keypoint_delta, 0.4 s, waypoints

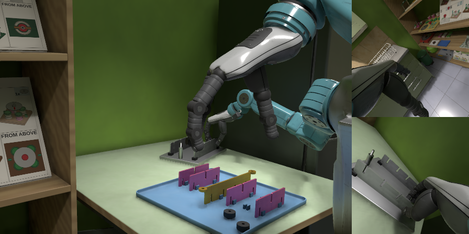R 157 351 1403, -10 99 10, -81 -14 57, 18, tips 15 29 124, 20 63 125, 4 62 125. L 78 106 462, 0 100 0, 91 0 42, 96, tips 15 12 123, 21 -106 124, 4 -106 125. Base. Camera 400, 1 18 98, 100 -3 0

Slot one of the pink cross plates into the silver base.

R500485497504500501497499506t500501500i501501500m500501500 L501500500498500500498500500 B500500500
